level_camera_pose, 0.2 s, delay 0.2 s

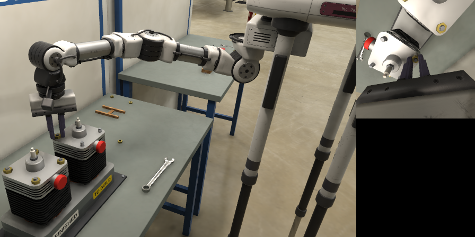R -306 471 727, 0 100 0, -89 0 -46, 16. Base. Camera 695, 4 48 88, 100 -8 0
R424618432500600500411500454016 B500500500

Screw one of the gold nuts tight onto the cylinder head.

R424618432500600500412500547000
